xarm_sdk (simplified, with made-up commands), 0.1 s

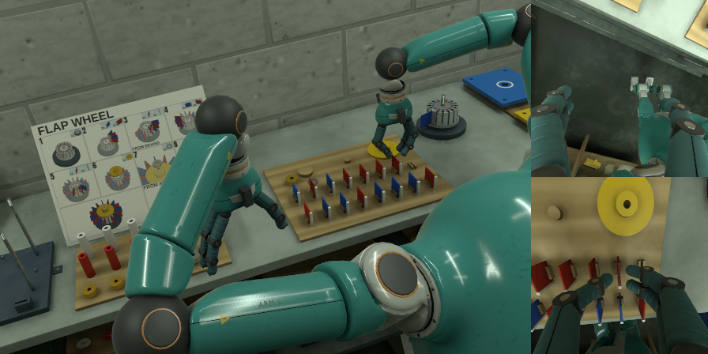R 472 -214 72, -2 -6 -100, -32 -95 6, 18, tips 0 -18 145, 12 17 146, -12 17 147. L 311 319 208, 0 0 -100, 0 -100 0, 126, tips 0 75 145, 12 -74 147, -12 -74 147. Base. Camera -270 594 777, 71 -41 -57, -57 -81 -13
right.set_servo_cartesian([471.9, -214.1, 72.2, 176.6, -0.2, -18.6])
right.set_gripper_position(118)
right.move_thumb(0.0, -17.9, 145.3)
right.move_index(11.5, 16.9, 146.4)
right.move_middle(-11.5, 16.6, 146.6)
left.set_servo_cartesian([311.2, 318.5, 208.2, 180.0, 0.0, 0.1])
left.set_gripper_position(850)
left.move_thumb(0.0, 75.1, 145.4)
left.move_index(11.5, -74.1, 146.5)
left.move_middle(-11.5, -74.1, 146.5)
base.move(0.0, 0.0, 0.0)

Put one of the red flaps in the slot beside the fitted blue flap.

right.set_servo_cartesian([471.4, -214.9, 66.2, 176.6, -0.2, -18.6])
right.set_gripper_position(121)
right.move_thumb(0.0, -18.5, 145.1)
right.move_index(11.5, 16.5, 146.4)
right.move_middle(-11.5, 16.2, 146.5)
left.set_servo_cartesian([311.2, 318.8, 208.4, 180.0, 0.0, 0.1])
base.move(0.2, 0.1, 0.0)
